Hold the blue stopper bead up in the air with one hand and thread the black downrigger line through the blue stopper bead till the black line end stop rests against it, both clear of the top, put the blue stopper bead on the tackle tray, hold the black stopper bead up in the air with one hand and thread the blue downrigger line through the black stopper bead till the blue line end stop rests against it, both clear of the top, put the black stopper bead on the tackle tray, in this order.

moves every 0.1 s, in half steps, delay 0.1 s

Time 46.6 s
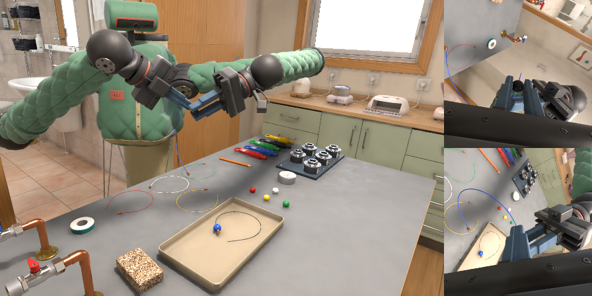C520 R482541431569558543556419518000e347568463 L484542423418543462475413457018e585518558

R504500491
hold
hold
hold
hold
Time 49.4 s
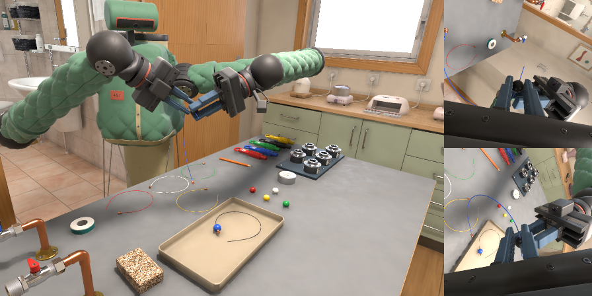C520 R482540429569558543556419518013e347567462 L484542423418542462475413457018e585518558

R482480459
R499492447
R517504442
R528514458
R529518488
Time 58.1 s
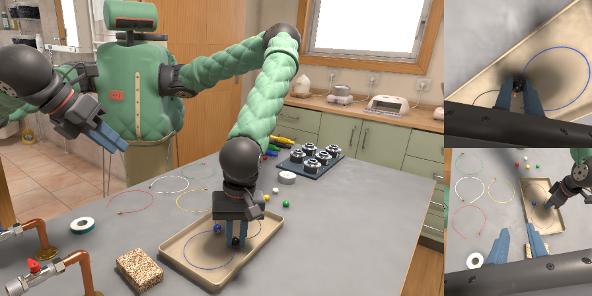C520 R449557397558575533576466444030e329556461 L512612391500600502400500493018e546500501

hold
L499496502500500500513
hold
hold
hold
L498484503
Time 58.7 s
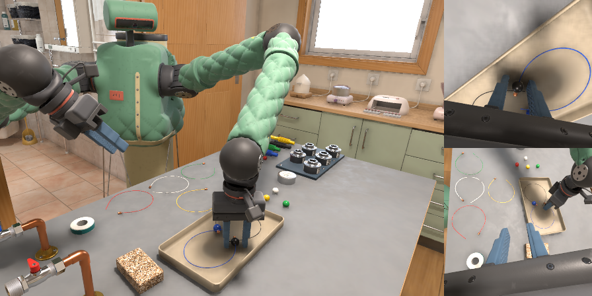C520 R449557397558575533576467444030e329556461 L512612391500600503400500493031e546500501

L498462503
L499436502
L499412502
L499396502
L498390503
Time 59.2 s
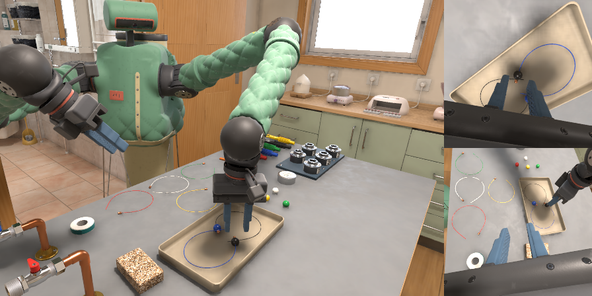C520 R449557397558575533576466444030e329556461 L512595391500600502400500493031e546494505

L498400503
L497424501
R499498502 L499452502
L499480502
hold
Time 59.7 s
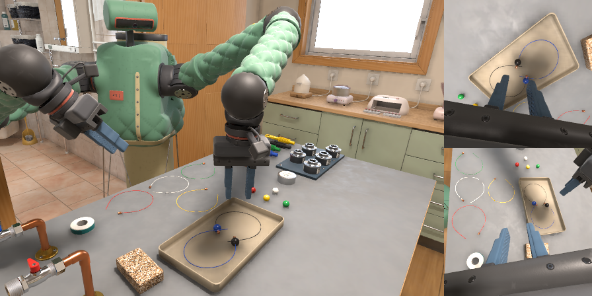C520 R449557397558575533576467444030e329556461 L512579391500600502400500493031e546488509

R498496503
hold
L498494503
hold
hold
hold
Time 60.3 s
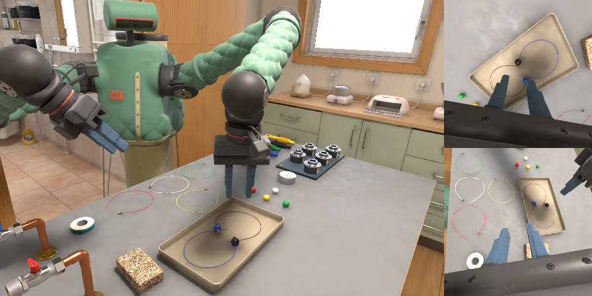C520 R449557397558575533576466444030e329556461 L512579391500600503400500493031e546488509

hold
hold
hold
hold
hold
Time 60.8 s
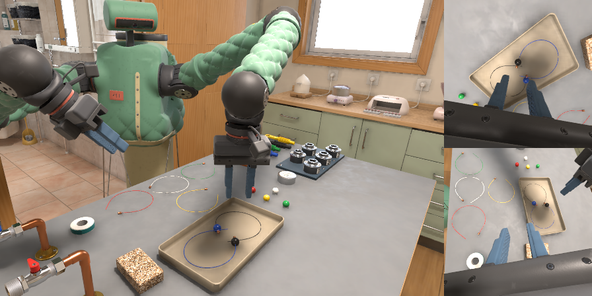C520 R449557397558575533576467444030e329556461 L512579391500600503400500493031e546488509

hold
hold
hold
hold
hold
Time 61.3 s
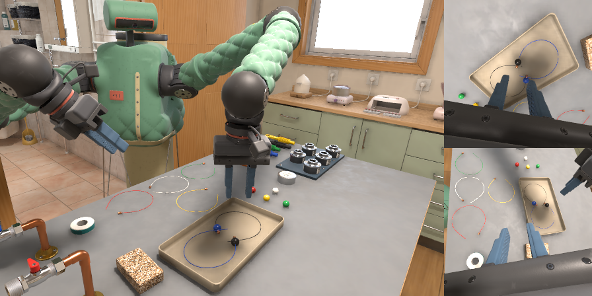C520 R449557397558575533576467444030e329556461 L512579391500600503400500493031e546488509

done
